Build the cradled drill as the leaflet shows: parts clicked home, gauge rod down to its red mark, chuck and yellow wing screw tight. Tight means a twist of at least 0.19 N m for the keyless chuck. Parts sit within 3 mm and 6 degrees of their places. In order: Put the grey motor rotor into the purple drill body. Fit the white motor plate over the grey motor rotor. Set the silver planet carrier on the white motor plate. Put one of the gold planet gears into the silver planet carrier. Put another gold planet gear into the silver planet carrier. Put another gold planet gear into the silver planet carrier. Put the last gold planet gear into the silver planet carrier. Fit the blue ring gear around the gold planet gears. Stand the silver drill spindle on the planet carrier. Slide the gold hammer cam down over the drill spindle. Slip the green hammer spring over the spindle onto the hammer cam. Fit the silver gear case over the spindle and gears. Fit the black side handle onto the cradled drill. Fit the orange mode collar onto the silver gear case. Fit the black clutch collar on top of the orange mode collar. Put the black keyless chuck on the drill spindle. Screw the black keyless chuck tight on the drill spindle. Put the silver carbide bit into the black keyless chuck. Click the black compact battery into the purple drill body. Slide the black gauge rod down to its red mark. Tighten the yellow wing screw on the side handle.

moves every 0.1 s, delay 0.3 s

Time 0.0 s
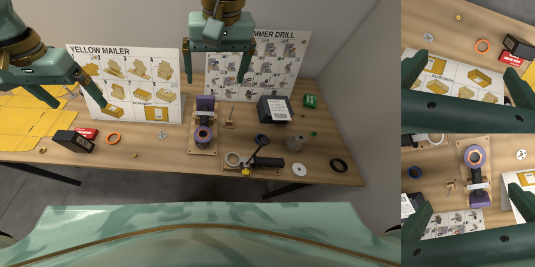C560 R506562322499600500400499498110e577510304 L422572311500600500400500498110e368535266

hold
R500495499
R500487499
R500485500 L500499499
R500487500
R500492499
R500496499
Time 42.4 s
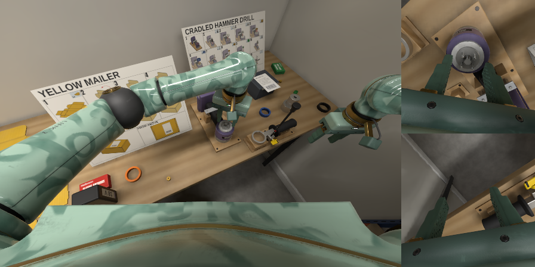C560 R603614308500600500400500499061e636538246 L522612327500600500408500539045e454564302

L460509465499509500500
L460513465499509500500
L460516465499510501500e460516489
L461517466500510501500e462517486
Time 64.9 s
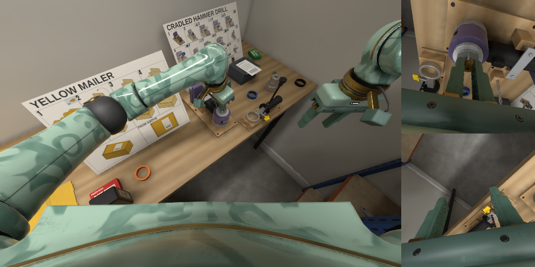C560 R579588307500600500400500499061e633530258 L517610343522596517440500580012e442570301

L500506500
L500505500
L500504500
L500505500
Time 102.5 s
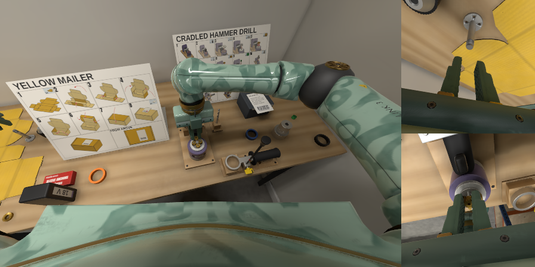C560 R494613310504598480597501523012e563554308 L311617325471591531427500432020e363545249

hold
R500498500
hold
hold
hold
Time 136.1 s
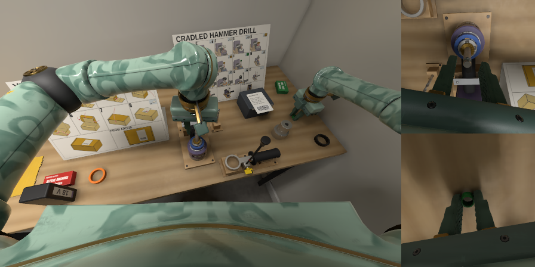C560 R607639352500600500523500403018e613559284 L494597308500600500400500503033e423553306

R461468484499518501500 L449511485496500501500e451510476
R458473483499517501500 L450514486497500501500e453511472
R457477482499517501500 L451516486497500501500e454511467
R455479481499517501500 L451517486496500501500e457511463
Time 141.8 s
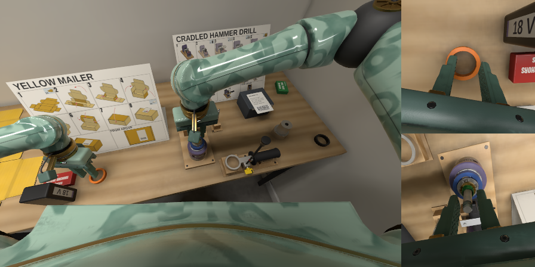C560 R494601307500600499403500477026e566526310 L400631282499597476400500503033e362548242

R545496511500504500530
R549503513500504500500
R550506513500504500500
R549509512500504499500
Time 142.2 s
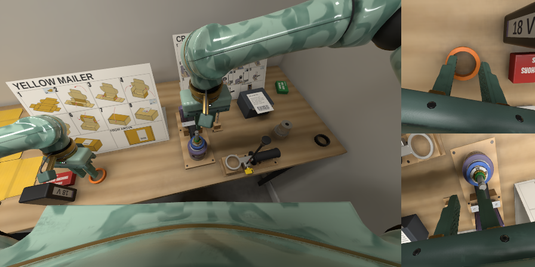C560 R505591309500600500402500480026e580521306 L400630282499597476400500503033e362547241

R549510512500504499500
R549512512500504499500
R549513512500504500500
R548513513500504500500
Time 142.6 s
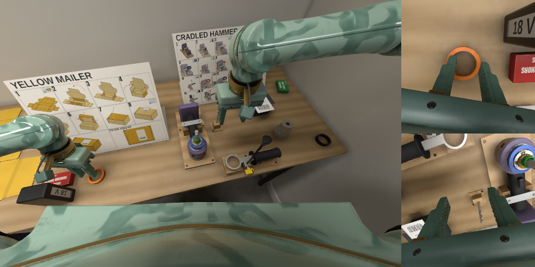C560 R527594315500600500401500486056e599525299 L400630282499597476400500503033e361547241

R548513513500504499500
R547514512500504499500
R547515513501504500500
R547517513501504500500
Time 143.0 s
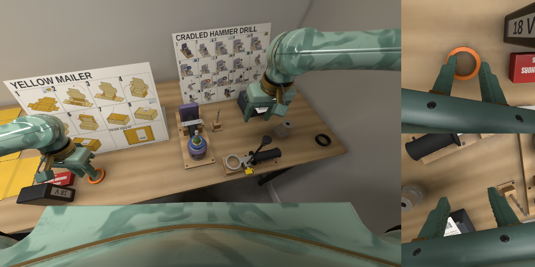C560 R546599320499600500400499492056e611529290 L400630282499597476400500503033e361547241

R546517512500504499500
R542518511500503499500
R536518510501503500500
R525515507
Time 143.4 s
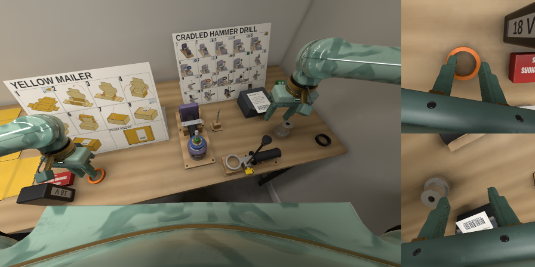C560 R569607327500600500400500499056e623535278 L400630282499597476400500503033e361547241

R514511503500502499500
R505506501500501499500
hold
hold
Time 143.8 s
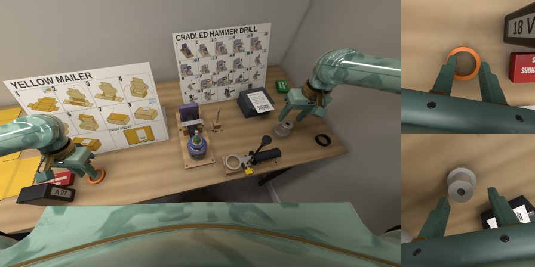C560 R582614330500600500400500502056e625539274 L400630282499597476400500503033e361547241

hold
R502507500
R503514500
R503521500
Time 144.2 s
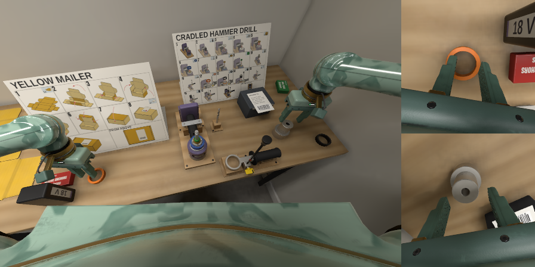C560 R583615330500600500400500503056e625539274 L400630282499597476400500503033e361547241

R502524500
R501523499
R501519500
R500514500
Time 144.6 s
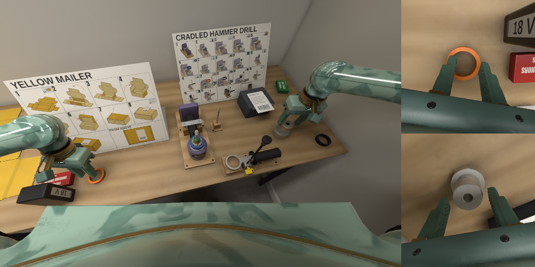C560 R584624331500600500400500503056e624542275 L400630282499597476400500503033e361547241

R500509500
R499505499
hold
R500499500
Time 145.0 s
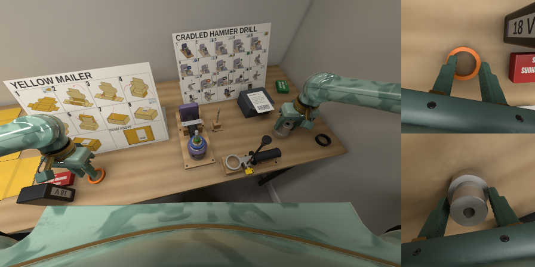C560 R585630331500600500400500503056e623545276 L400630282499597476400500503033e361547241

hold
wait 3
R500500500500500500460
R500500500500500500460
R500500499500500500460
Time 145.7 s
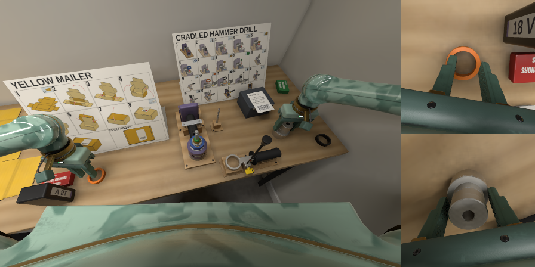C560 R584631331500600500400500503056e623545276 L400630282499597476400500503033e361547241

R500499499500500500490
R499498499500500500490
R499490500500500500490
R496480499
R485473496
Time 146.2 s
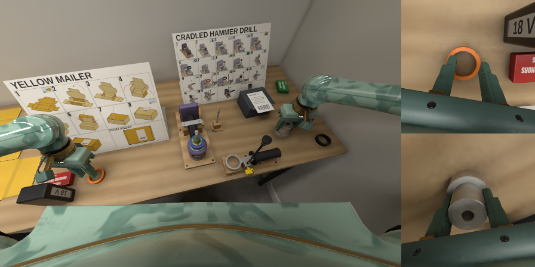C560 R584631330500600500400500503042e623545276 L400630282499597476400500503033e361547241

R472469492
R463468489
R458470488
R456472488e488484517
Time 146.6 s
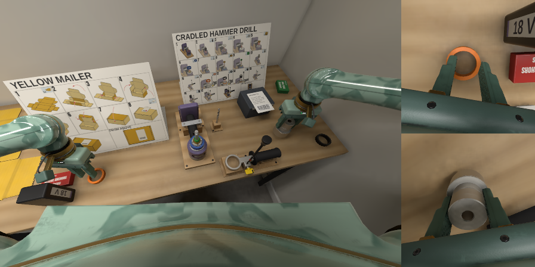C560 R580622329500600500400500503042e623541277 L400630282499597476400500503033e361547241

R455473488e484483520
R455474487e481483521
R454474487
R454475488
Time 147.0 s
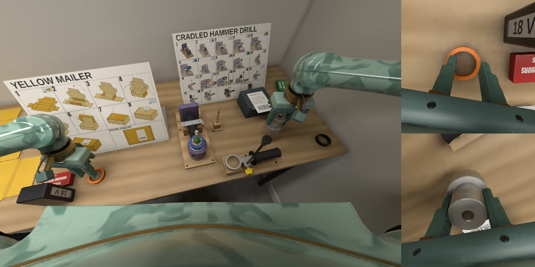C560 R562609324501600500400501503042e618535284 L400630282499597476400500503033e361547241

R454475488
R455476488
R454477487
R454478487
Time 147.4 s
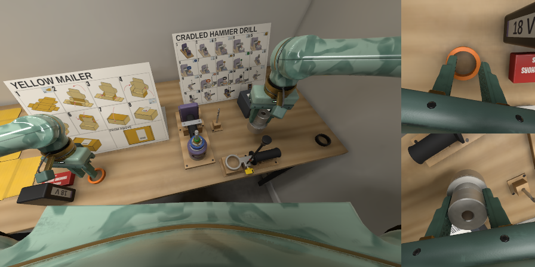C560 R542599319501600500400501503042e606527294 L400630282499597476400500503033e361547241

R453478488
R452480488
R453482488
R454487488
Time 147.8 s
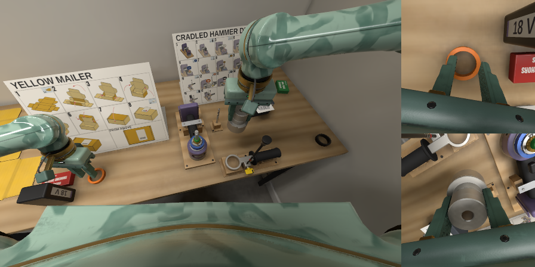C560 R522589314500600500400500503042e590518302 L400630282499597476400500503033e361547241

R457493488
R470507491
R484520496
R495529499
